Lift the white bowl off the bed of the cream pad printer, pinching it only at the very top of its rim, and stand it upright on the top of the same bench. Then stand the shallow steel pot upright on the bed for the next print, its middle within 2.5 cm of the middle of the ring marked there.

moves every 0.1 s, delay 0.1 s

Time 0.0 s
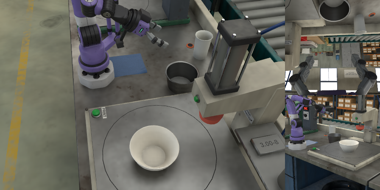C549 R517626424580558514482502598082

hold
R497502495499498503500
R492506487497495507500
R487509480495492511500
R485511475494491513500
R484512474492490513500
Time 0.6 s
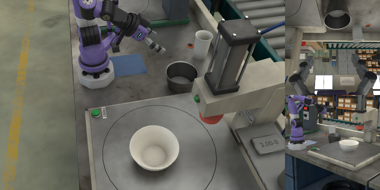C549 R512630416569570518471505595082

R483512473491489513500
R483511473490489514500
R483511473490490513500
R484511473489490512500
R485511473488489511460
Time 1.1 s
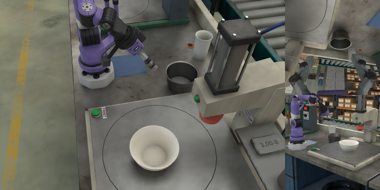C549 R503636401547587516450512586082

R485511472488489511460
R485511472487489510460
R486510472486489509500
R487510472486489509460
R488509472486489509469
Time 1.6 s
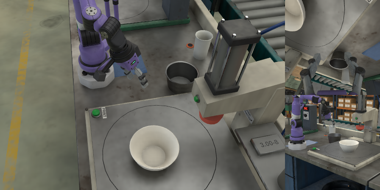C549 R495642386528596503430519569040

R489509472485489508500
R490509471485488507500
R491509471485488506500
R493509470485488505500
R496509470485488505500
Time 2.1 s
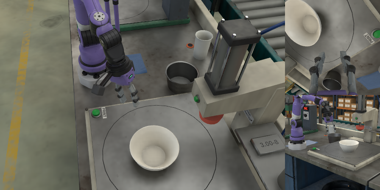C549 R490647370519597483415525546030

R498509470484488504500
R499509469484488503500
R500508472486489502500
R501506476488491502500
R501503484492494501500
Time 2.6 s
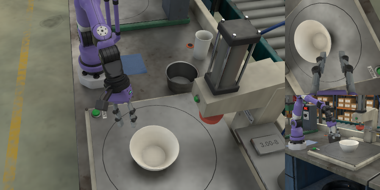C549 R489652355519591463406528520030

hold
hold
R500501499499500500500
R502509496
R504517493
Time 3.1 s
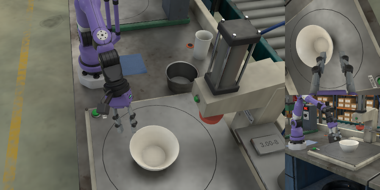C549 R490654352520590460406528517030

R505518492
R504516494
R503512495
R503509496
R502505498
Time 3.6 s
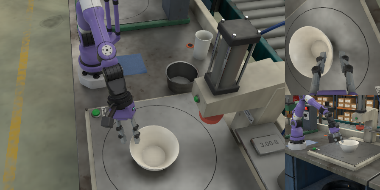C549 R492662349520590460406528517030

hold
hold
R500500500500500500470
hold
hold
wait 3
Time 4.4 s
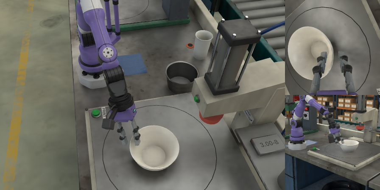C549 R492662349520590460406528517009

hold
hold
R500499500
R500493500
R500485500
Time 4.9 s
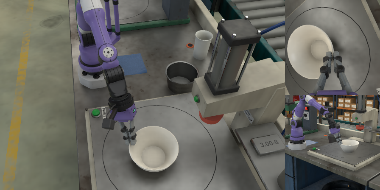C549 R492661349519590461405528517003

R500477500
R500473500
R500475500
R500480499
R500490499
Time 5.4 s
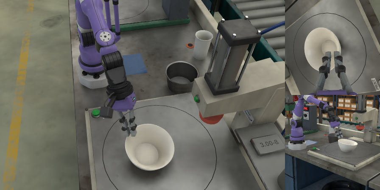C549 R492649349520590460406528517000

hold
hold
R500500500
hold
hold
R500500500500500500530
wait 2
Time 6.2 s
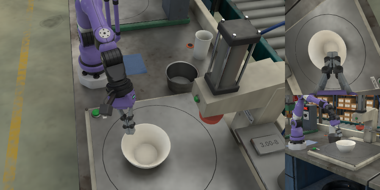C549 R492648349520590460406528517000

hold
hold
hold
R498501501
R491506506
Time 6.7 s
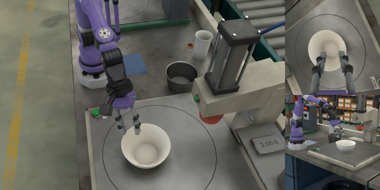C549 R492648349520590460406528517030

R485512510
R484519509
R487523506
R494521500
R499517496
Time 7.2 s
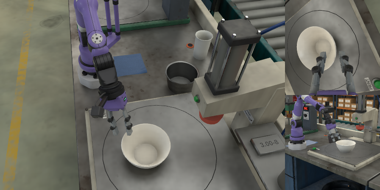C549 R485657353520590460406529517030

R502513495
R502509496
R501505498
hold
hold
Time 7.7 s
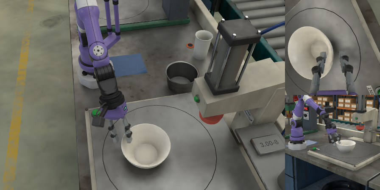C549 R486662351520590460406528517030

R500500500500500500470
hold
hold
hold
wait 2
R500498500
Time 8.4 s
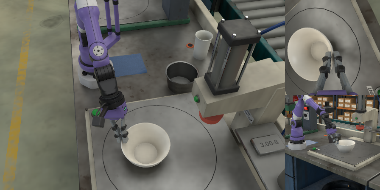C549 R486662351520590460406528517005

R500492500
R500484499
R500477500
R500473500
R501475500
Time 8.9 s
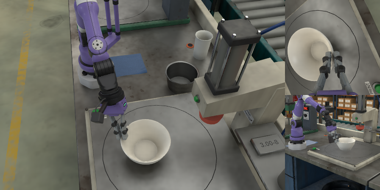C549 R485655351519590461405528517005

R500480500
R500489500
hold
hold
R507498511499495499500
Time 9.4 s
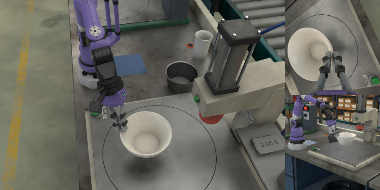C549 R486648351519590460406528517005

R515496524499490499500
R520495534500486499500
R523495541501483500500
R525495544500482500500
R526494544500482499500
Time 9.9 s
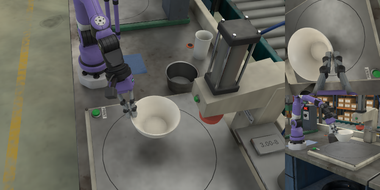C549 R495646367528590465404528495005

R526494545501482499500
R526494545501482499500
R526495545501481499500
R526495546501481499500
R524496546501481500500
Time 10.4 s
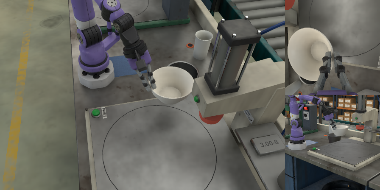C549 R509643391538589476411528463005

R523496546501481499500
R522497547501482499500
R521499548501482499500
R519500548501481499500
R518501548501481499500
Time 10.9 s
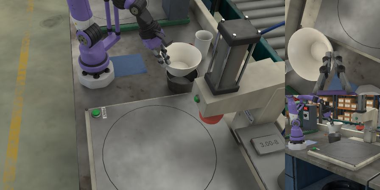C549 R521642416544589490429527435005

R515503549501481500500
R513505550501481500500
R509509550502482499500
R504512550502482499500
R499515549501483500500
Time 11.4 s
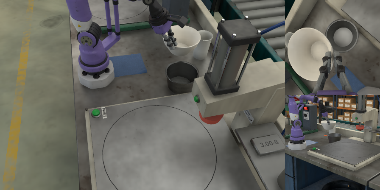C549 R528646443544590505455528415005

R495518548501484500500
R494522546502485500500
R494526542502486500500
R495531530501489500500
R497534517501494500500
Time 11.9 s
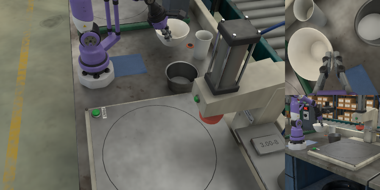C549 R526658467541590517479528406005

R499530507501497500500
R499522502
R499515500
R499511500
R500506500
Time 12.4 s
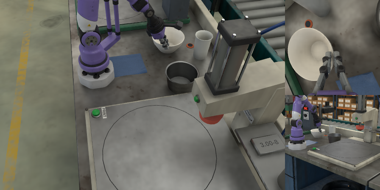C549 R526672470540590519483528405005

R500502500501500500524
R500500500
hold
hold
hold
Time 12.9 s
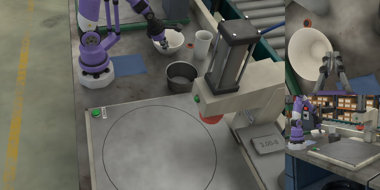C549 R526672470540589520483528406019

hold
hold
hold
R495488496
R490476491500502500500
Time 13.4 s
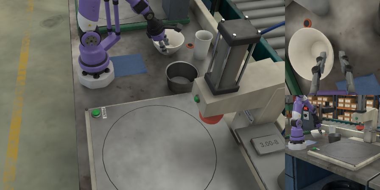C549 R525670469540589520483529406030

R491472478499506499500
R494474466498510499500
R498480457498513499500
R501487453498516499500
R502494451498517499500
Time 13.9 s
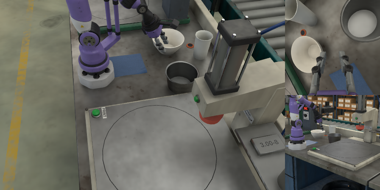C549 R522658450545589510465527410030

R501500450497517499500
R501505450497517499500
R501510452497516499500
R501511459497514499500
R500509469498511500500
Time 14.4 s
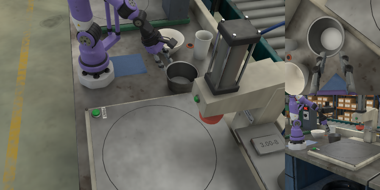C549 R523661425547588493441525423030

R500504482498506500500
R500501493
hold
hold
R506511499
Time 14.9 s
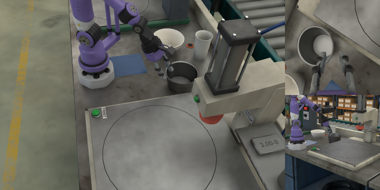C549 R523662421546588489438524426030

R512521498
R512524498
R511522498
R509517498
R506512498
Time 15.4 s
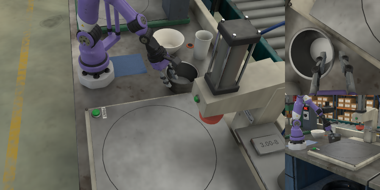C549 R529674419546588489437524426030

R503506499
R501502500
hold
R500500500500500500470
R500500500
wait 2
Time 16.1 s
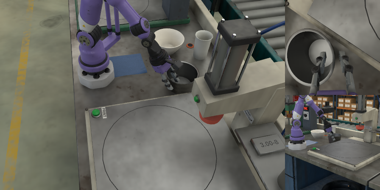C549 R530675419546588489438524426030

hold
hold
R500499500
R500490500
R500480500
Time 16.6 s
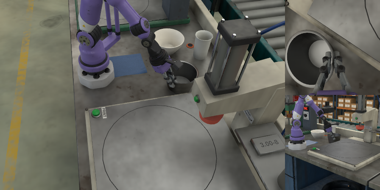C549 R529675419546588489437524426005

R500471500
R501467500
R501468500
R501473500
R500484500
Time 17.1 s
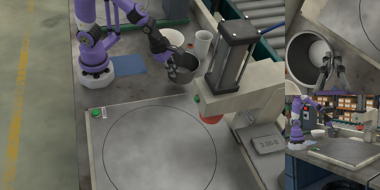C549 R529659419546588489437524426005

hold
hold
hold
hold
R493500487501505500500
R485500473501509500500
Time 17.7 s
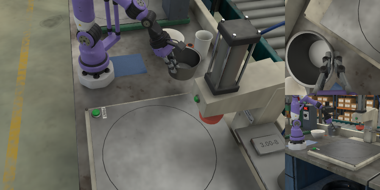C549 R529656419546588489437524426005

R478500464500512499500
R474500458499515500500
R472500455500516500500
R472500454500516500500
R473500453499516500500
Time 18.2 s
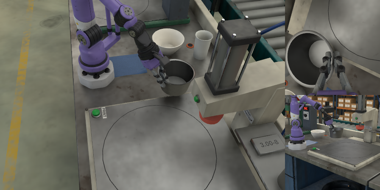C549 R516657397543588478421525445005

R475500452499517501500
R476500451500517501500
R478500450500516500500
R483499449499516500500
R488500449499516500500
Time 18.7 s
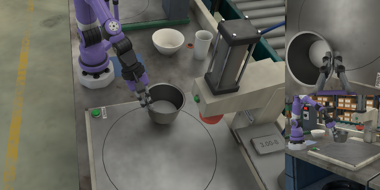C549 R503657371534588467407524471005

R493503452499515500500
R497506457499513500500
R499511471499508499500
R500515486499504499500
R500514495
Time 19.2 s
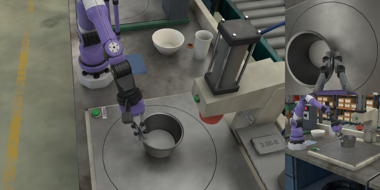C549 R500661350526588460403524491005

R500512499
hold
hold
hold
R501500500500500500524
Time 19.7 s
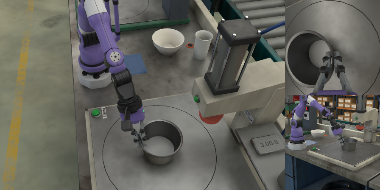C549 R499665349525588460403524492005

hold
hold
hold
hold
hold
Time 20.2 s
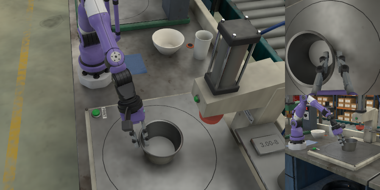C549 R500665349525588460403524492030

hold
hold
R498493504
R494480510
R490467515
R488459518
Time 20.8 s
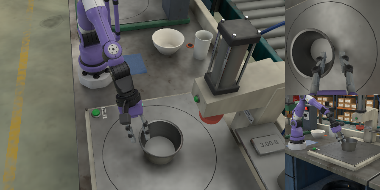C549 R497657353525588459403524492030

R488459519500500500540
R489463517
R492474512
R496488505
hold
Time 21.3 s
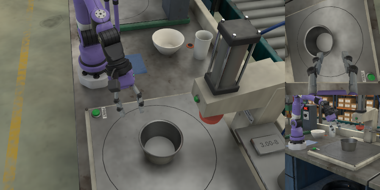C549 R492640360525588459403524492066

hold
hold
hold
hold
hold
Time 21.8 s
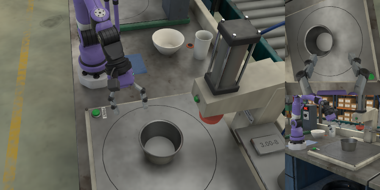C549 R492640360525588459403524492070

hold
hold
hold
hold
hold
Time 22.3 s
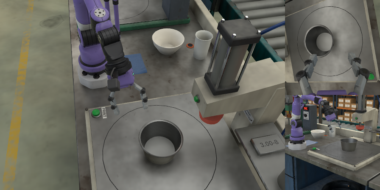C549 R492640360525588459403524492070

done
